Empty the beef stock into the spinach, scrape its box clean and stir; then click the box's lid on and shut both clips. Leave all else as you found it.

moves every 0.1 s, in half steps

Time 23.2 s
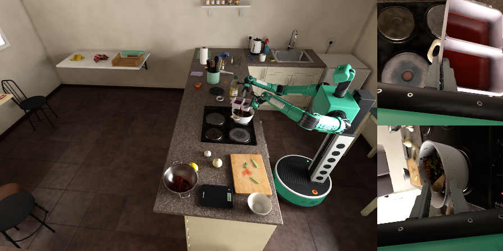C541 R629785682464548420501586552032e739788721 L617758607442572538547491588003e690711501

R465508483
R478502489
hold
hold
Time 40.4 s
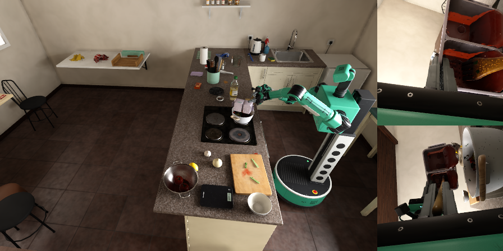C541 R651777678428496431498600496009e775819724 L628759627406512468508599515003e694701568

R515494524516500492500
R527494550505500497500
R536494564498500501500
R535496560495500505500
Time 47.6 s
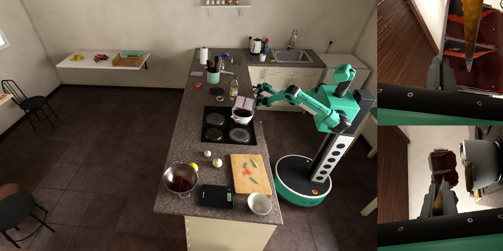C541 R662782703429486431492599488009e787822724 L636759643410463477477586454003e699714589

hold
hold
hold
hold
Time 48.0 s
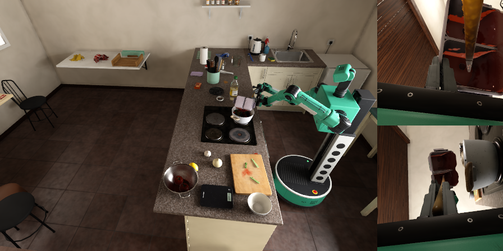C541 R662782703429486431492599488009e787822724 L636759643410463477477586454003e699714589

hold
hold
hold
hold
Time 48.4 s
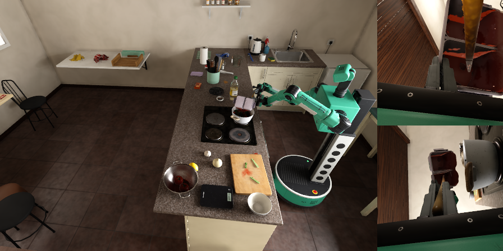C541 R662782703429486431492599488009e787822724 L636759643410463477477586454003e699714589

hold
hold
hold
hold
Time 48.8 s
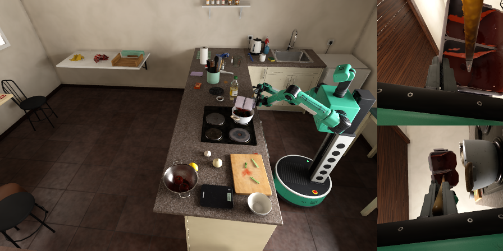C541 R662782703429486431492599488009e787822724 L636759643410463477477586454003e699714589

hold
hold
hold
hold
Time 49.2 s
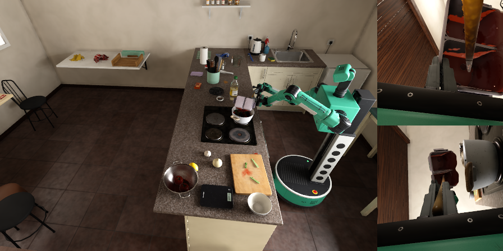C541 R662782703429486431492599488009e787822724 L636759643410463477477586454003e699714589

hold
hold
hold
hold
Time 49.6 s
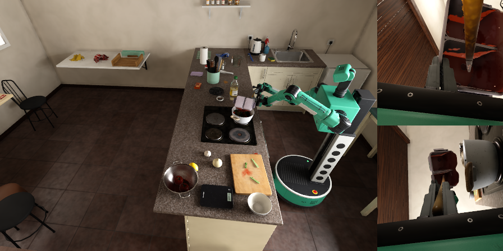C541 R662782703429486431492599488009e787822724 L636759643410463477477586454003e699714589

hold
R500492484
R495486468
R484482447
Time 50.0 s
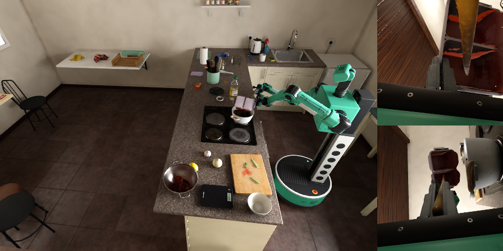C541 R661781699429486431492599488009e786822724 L636759643410463477477586454003e699714589

R471482431
R467484422
R468482427
R480472448509500496500e465478510
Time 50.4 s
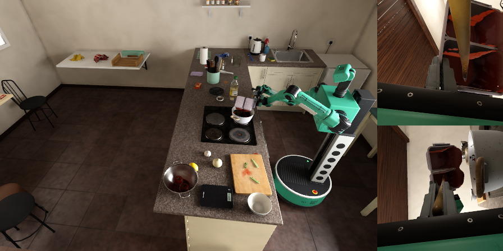C541 R654778684429488431493599489009e779822722 L636759642410463477477586454003e699714589

R492462473521500491500e472452539
R496452483523500489500
R496452481521500489500
R493452476521500489500 L504498499
